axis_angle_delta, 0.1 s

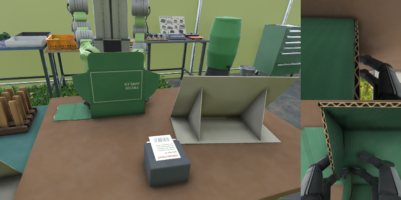R 636 -76 12, 2 0 -100, -10 99 -1, 34, tips 19 -26 142, 18 24 141, -18 6 134, -18 -8 135. L 631 146 23, 63 1 -77, -6 100 -4, 6, tips 19 12 131, 18 -10 129, -18 -10 129, -18 12 131. Base. Camera 1495 37 486, -88 16 -45, 16 99 3

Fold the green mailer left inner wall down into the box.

right position: -0.3 -0.2 -1.6; rotation: 0.90 0.03 0.44 0.5; gripper: 5.6; thumb: 0.0 -1.1 0.5; index: 0.0 0.8 0.4; middle: 0.0 -1.3 -0.8; ring: 0.0 1.5 -0.9
left position: -0.6 0.1 -2.4; rotation: 0.65 -0.71 0.28 3.6; gripper: 0.0; thumb: 0.0 -0.2 -0.1; index: 0.0 0.1 -0.1; middle: 0.0 0.1 -0.1; ring: 0.0 -0.4 -0.2
base: 0.0 0.0 0.0
